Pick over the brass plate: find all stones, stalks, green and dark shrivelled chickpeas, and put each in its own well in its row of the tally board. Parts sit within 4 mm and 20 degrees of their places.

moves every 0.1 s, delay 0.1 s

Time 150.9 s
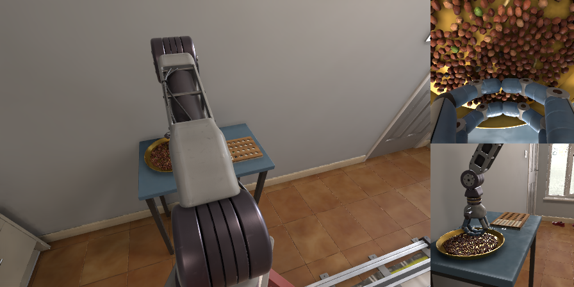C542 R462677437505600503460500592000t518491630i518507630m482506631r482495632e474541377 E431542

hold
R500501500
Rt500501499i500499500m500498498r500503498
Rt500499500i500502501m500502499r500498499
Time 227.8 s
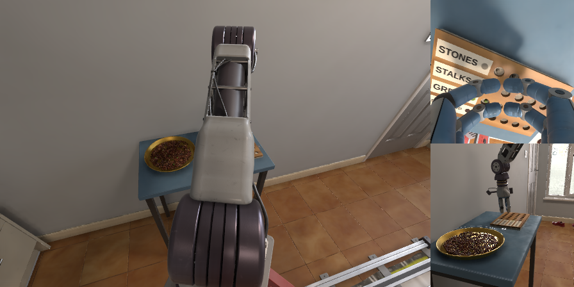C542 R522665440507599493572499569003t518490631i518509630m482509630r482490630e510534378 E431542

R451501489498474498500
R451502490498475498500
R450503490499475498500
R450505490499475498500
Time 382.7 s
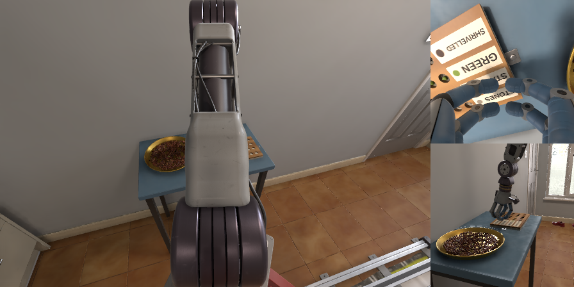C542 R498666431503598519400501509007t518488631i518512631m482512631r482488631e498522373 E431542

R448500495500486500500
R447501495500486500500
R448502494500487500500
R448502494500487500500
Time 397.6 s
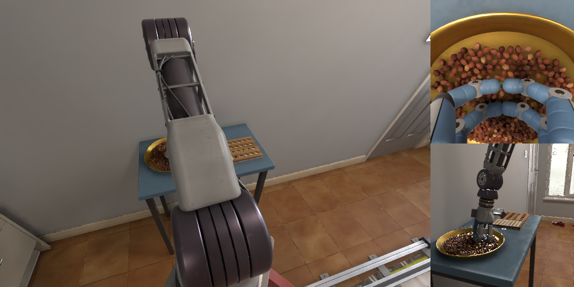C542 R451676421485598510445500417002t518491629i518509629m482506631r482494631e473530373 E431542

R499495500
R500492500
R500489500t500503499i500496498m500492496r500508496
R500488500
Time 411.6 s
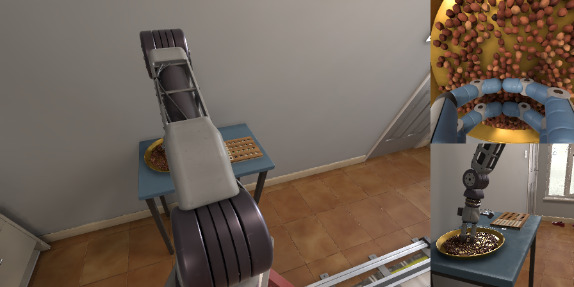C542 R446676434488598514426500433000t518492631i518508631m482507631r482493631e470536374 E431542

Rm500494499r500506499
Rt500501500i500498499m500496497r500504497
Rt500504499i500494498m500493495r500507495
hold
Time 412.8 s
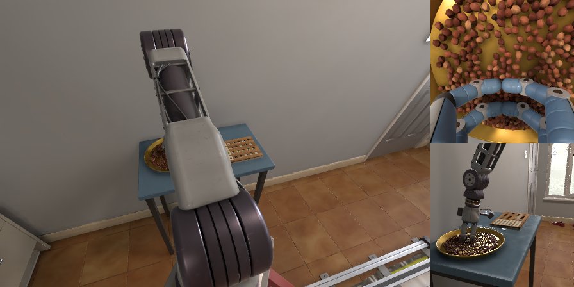C542 R446676434488598514426500433000t518492630i518508630m482505631r482494631e470536374 E431542

R500489500
R500488499
R500489499
R500493500
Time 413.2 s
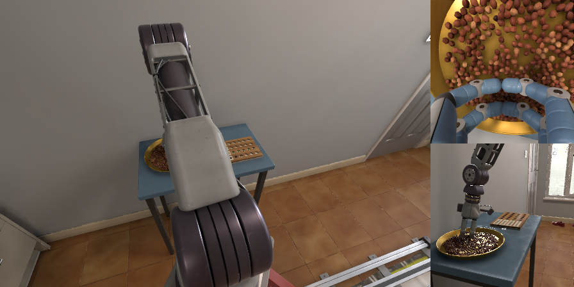C542 R446672434488598514426500433000t518492630i518508630m482506631r482494631e470533373 E431542

R500497501
hold
hold
hold
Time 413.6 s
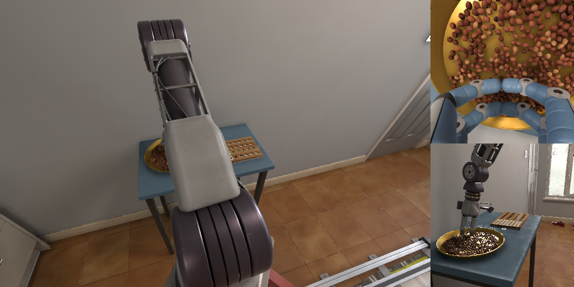C542 R446670434488598514426500433000t518492630i518508630m482506631r482494631e470531372 E431542

hold
hold
R508498499500501500500
R517495499
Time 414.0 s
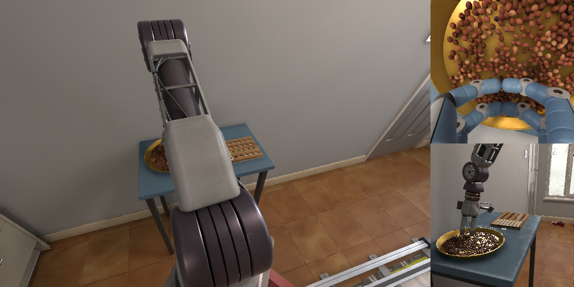C542 R446670434488598514426500433000t518492630i518508630m482506631r482494631e470531372 E431542

R527494498500502500500
R534495497500502500500
R542495496500502500500
R547496496500503500500
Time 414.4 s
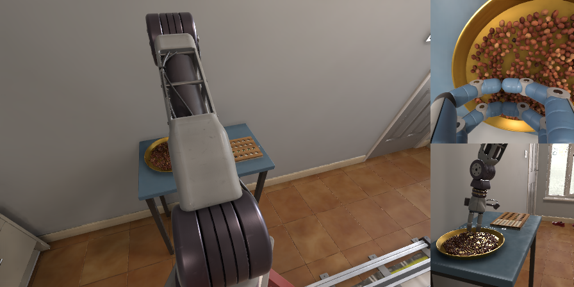C542 R454668433488598515424500435000t518492630i518508630m482506631r482494631e477527372 E431542

R549497496500503500500
R549498495499502500500
R549499495500502500500
R549499496500503500500
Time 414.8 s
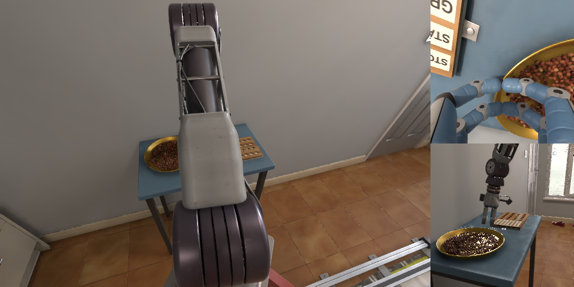C542 R475666431488598515422500437000t518492630i518508630m482506631r482494631e490523373 E431542

R549500496500503499500
R549501496500503499500
R549502495500503500500
R549503495500502500500
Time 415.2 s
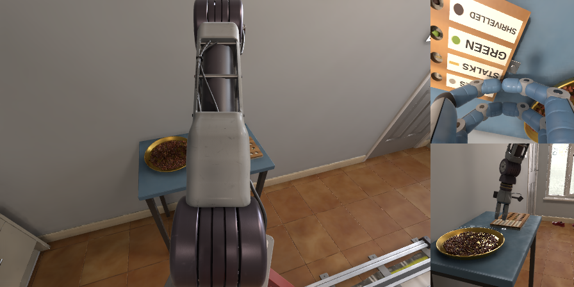C542 R499666429489598516419500441000t518492630i518508630m482506631r482494631e504522372 E431542

R549504496500502500500
R549505496499503499500
R547506496499503499500
R544507496500503500500
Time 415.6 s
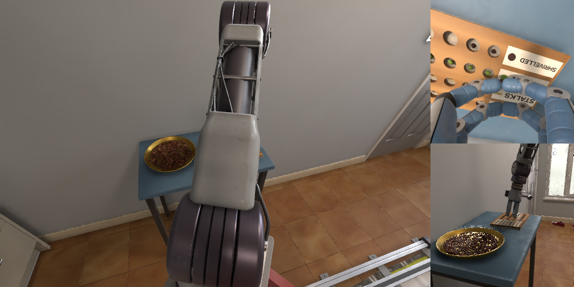C542 R518667427489598516417500444000t518492630i518508630m482506631r482494631e518523372 E431542

R537509497
R527510497500502499500
R515509498500501500500
R507505500
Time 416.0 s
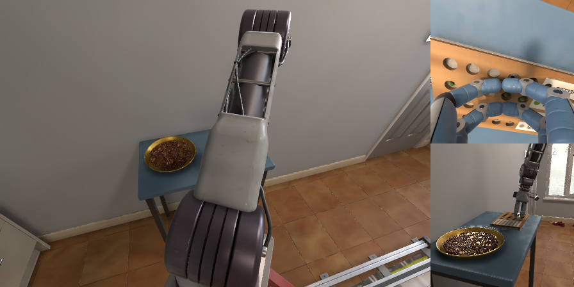C542 R537671425490598516415500447000t518492630i518508630m482506631r482494631e529527371 E431542

R503503500
hold
hold
hold
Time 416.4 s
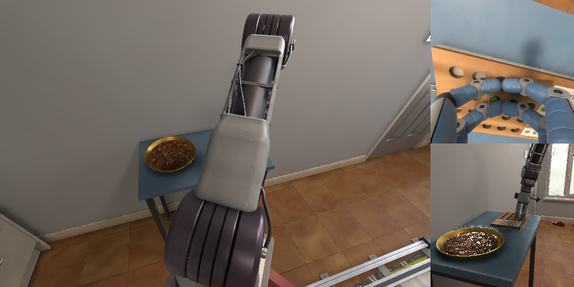C542 R539673425489598516415499447000t518492630i518508630m482506631r482494631e531528371 E431542

Rt500502499i500497499m500496498r500504498
Rt500499500i500499500m500499500r500501500
Ri500501500m500501500r500499500
Rt500499500
Rt500499500i500502500m500501499r500499499
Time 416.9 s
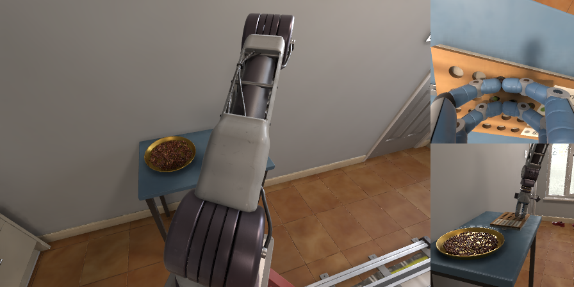C542 R539673425490598516415500447000t518491630i518508630m482506632r482494632e531528371 E431542

Rt500497500i500503500m500503499r500497499
Rt500498500i500502500m500504499r500496499
Rt500499500
hold
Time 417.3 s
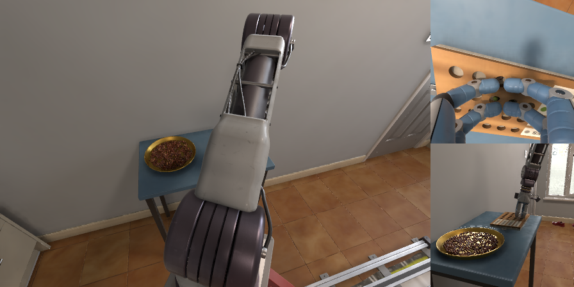C542 R539673425490598516415500447006t518489630i518510630m482509631r482491631e531528371 E431542

hold
R495496500500499500500
R488492500500498500500
R477490499500496499500
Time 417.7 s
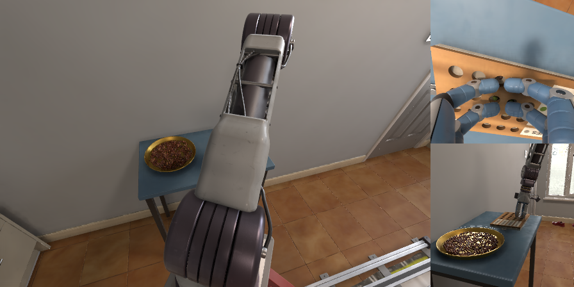C542 R538672425489598516415499447006t518489630i518510630m482511630r482489631e530528371 E431542

R467490498500494499500
R457491497500493500500
R451493497500493501500
R447495497500493500500
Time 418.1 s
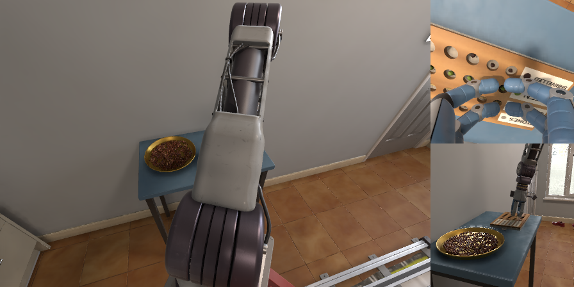C542 R527668425489598515419500441006t518489630i518510630m482511630r482489631e521523371 E431542

R447497497500493500500
R447498498500493500500
R447499497500493501500
R446500497500493501500
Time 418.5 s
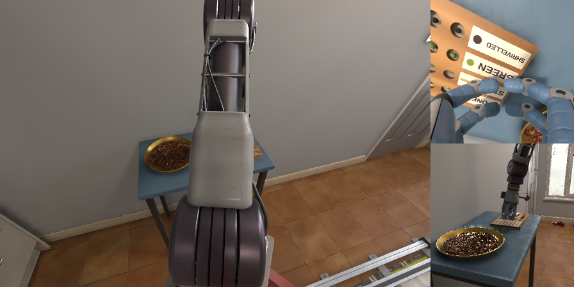C542 R501666423488598514427501432006t518489630i518510630m482511630r482489631e506520371 E431542

R447501497500493500500
R447503497500493500500
R448504497500493500500
R454505498500494500500
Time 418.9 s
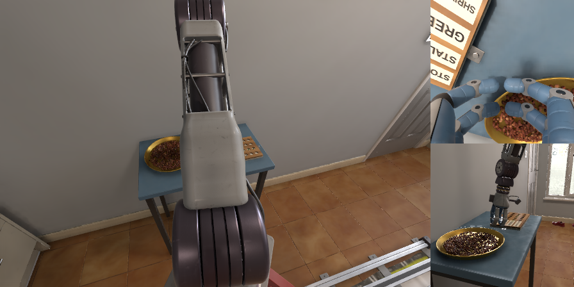C542 R477667422486598513434501424006t518489630i518510630m482511630r482489631e491521371 E431542

R461506498500495501500
R472507499
R481507499500499500500
R491504500
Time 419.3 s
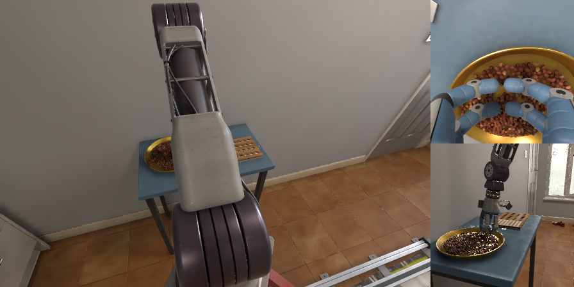C542 R461669421485598511440500420006t518489630i518510630m482511630r482489631e479524371 E431542

hold
hold
R500500500
hold
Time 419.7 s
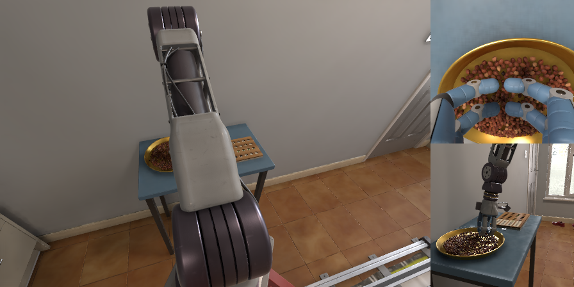C542 R458671421486598512440501420006t518489630i518510630m482511630r482489631e478525371 E431542

hold
hold
hold
R500505499500499501500
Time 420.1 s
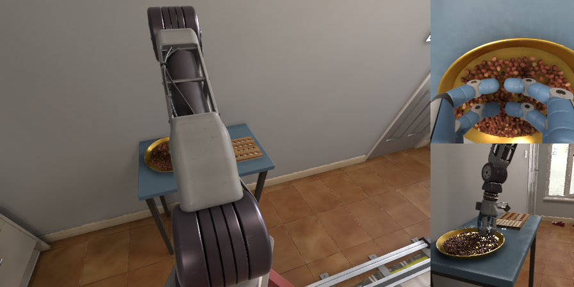C542 R458671421485598511440501420006t518489630i518510630m482511630r482489631e478525371 E431542

R500510498
R500511498
R500508498
R500507499
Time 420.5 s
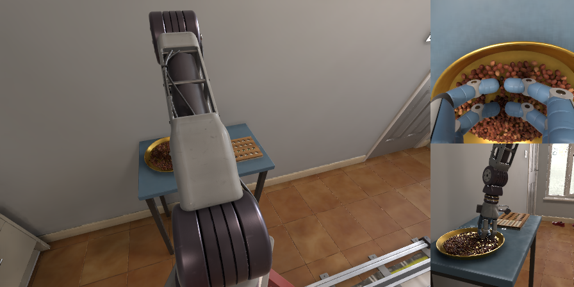C542 R458674420485598511441500419006t518489630i518510630m482511630r482489631e478527372 E431542

R500506500
R500504500
R500503500i500501501
Rt500500501
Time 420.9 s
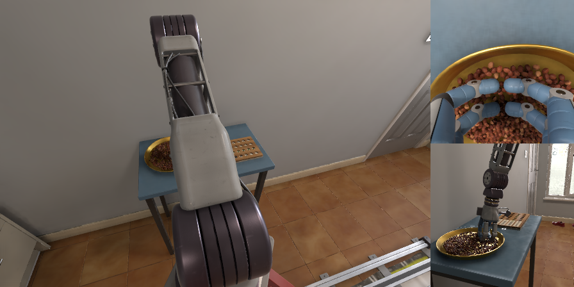C542 R458676420485598511441500419005t518489630i518510630m482511630r482489631e477529373 E431542

hold
Rt500499502i500502502
hold
hold
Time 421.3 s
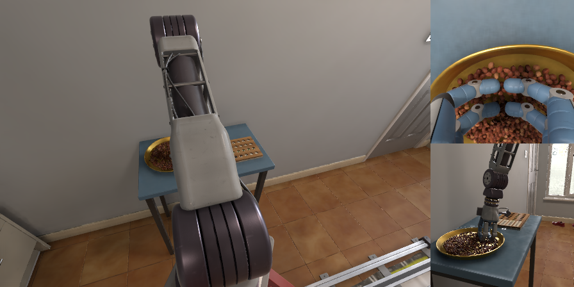C542 R458676420485598511441500419004t518490630i518510630m482511630r482489631e477529373 E431542

hold
Rt500498502i500503502
hold
hold
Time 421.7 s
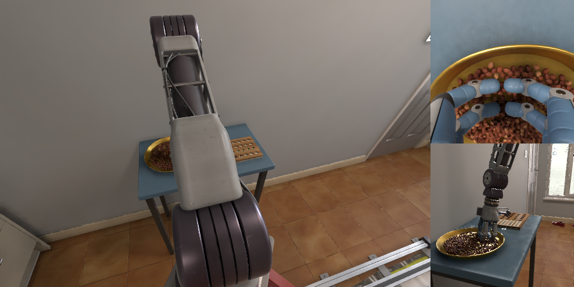C542 R458676420485598511441500419004t518490630i518510630m482511630r482489631e477529373 E431542

Rt500498503
Ri500503503
Rt500497503
R499503500
